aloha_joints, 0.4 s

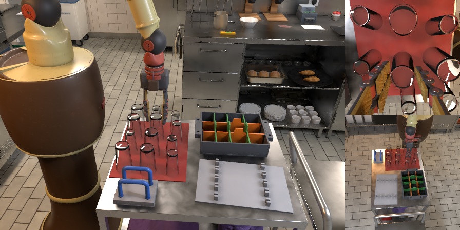R joints 22 10 45 106 1 19 73, 422 -157 105, 0 0 -100, -100 10 0, 45. Torso joints 415. Base. Camera 461 -1072 699, 2 84 -54, 100 -2 0
[0.386, 0.171, 0.784, 1.857, 0.011, 0.325, 1.274, 0.34, 0.415, 0.000, 0.000, 0.000]

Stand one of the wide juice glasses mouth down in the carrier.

[0.384, 0.149, 0.772, 1.870, 0.010, 0.346, 1.277, 0.30, 0.415, 0.000, 0.000, 0.000]
